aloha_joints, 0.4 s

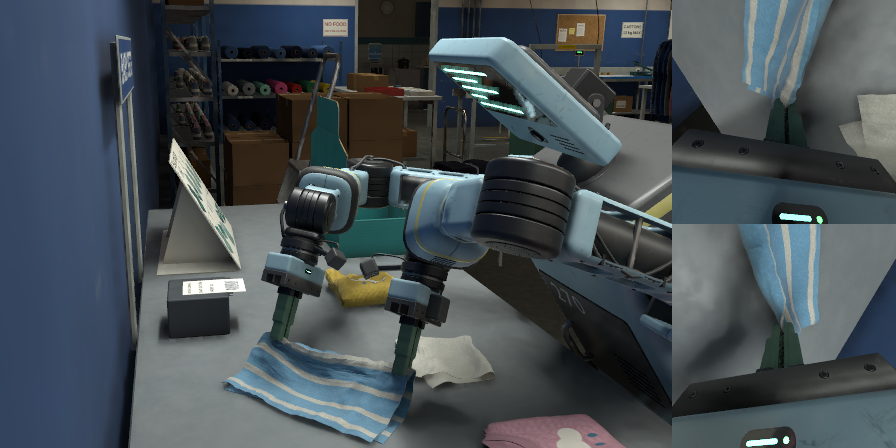R joints 128 36 -91 98 86 -65 -71, 601 -95 64, 31 34 -89, 63 63 46, 3. L joints 147 11 -107 115 -89 92 55, 446 65 61, 32 33 -89, -63 -63 -46, 2. Torso joints 305. Base. Camera 750 979 515, -21 -95 -24, -98 22 0
[2.571, 0.194, -1.875, 2.011, -1.555, 1.607, 0.965, 0.02, 2.234, 0.626, -1.588, 1.716, 1.501, -1.131, -1.238, 0.03, 0.305, 0.000, 0.000, 0.000]

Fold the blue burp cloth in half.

[2.544, 0.073, -1.932, 2.017, -1.599, 1.605, 1.094, 0.00, 2.177, 0.730, -1.621, 1.846, 1.397, -1.016, -1.185, 0.05, 0.309, 0.000, 0.000, 0.000]
